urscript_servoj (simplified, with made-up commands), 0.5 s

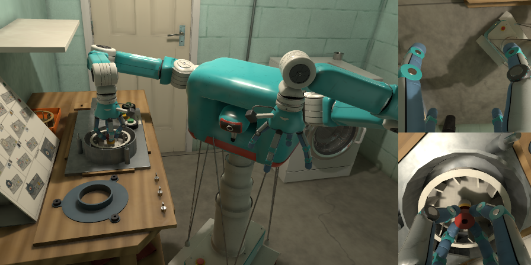R joints 84 74 -64 111 -78 95 -89, 436 -294 83, 0 0 -100, 82 -57 0, 22, tips 0 -17 123, 18 0 122, 0 18 123, -18 0 123. L joints 105 75 -65 110 -62 105 -27, 394 261 209, 0 0 -100, 0 -100 0, 126, tips 0 73 123, 73 0 123, 0 -73 123, -73 0 123. Torso joints 341. Base. Camera 1054 435 603, -75 -46 -47, -55 83 6
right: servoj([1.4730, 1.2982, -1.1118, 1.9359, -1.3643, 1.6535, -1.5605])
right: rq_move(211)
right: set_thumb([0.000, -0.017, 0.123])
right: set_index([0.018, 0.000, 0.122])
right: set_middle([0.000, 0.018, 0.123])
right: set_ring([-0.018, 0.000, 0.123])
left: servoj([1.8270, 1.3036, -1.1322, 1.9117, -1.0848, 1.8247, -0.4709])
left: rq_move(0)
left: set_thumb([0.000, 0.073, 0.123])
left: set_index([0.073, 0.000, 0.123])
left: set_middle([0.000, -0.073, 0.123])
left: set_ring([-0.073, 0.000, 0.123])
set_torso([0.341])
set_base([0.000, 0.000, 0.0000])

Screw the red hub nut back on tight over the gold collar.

right: servoj([1.5274, 1.3147, -1.1801, 1.9366, -1.3419, 1.6206, -0.3726])
right: rq_move(241)
right: set_thumb([0.000, -0.006, 0.118])
right: set_index([0.005, 0.000, 0.116])
right: set_middle([0.000, 0.003, 0.116])
right: set_ring([-0.003, 0.000, 0.115])
left: servoj([1.8296, 1.3036, -1.1311, 1.9100, -1.0831, 1.8272, -0.4709])
set_torso([0.339])
set_base([0.000, 0.000, 0.0005])
